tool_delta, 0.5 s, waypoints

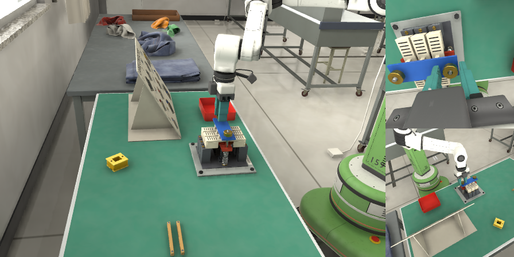R 114 499 986, 0 100 0, -18 0 98, 35. Base. Camera 639, 2 49 87, 100 -4 0

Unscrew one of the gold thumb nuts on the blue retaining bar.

R500501502500500627500
